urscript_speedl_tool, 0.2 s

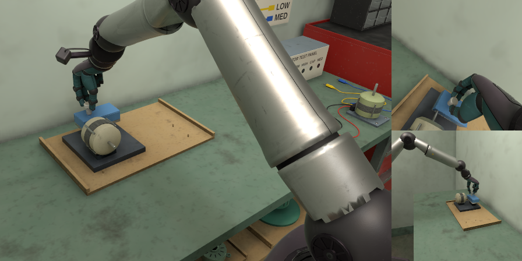R -245 462 848, 0 100 -1, -67 1 74, 16, tips 14 28 124, 24 60 126, 6 59 125, -10 43 56, -22 42 51. Camera 585, 3 53 85, 100 -6 0

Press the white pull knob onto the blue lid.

speedl(in_tool([0.000, -0.002, -0.001, 0.00, 0.00, 0.00]), a=5)
rq_move(184)
set_thumb([0.001, -0.038, 0.000])
set_index([0.001, 0.040, -0.001])
set_middle([0.000, 0.049, 0.000])
set_ring([0.000, -0.006, 0.008])
set_little([0.000, 0.000, 0.000])
